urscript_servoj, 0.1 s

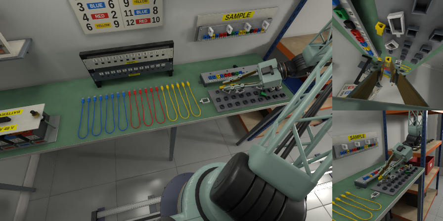R joints 53 51 114 51 66 -5, 551 -284 937, 29 80 -53, -95 17 -27, 21. Torso joints 163. Base. Camera 48 195 1579, 53 -12 -84, -22 -98 0
servoj([0.9194, 0.8983, 1.9940, 0.8973, 1.1602, -0.0931])
rq_move(225)
set_torso([0.163])
set_base([0.000, 0.000, 0.0000])

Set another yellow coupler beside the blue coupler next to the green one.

servoj([0.9116, 0.8819, 1.9674, 0.8704, 1.1531, -0.2097])
rq_move(236)
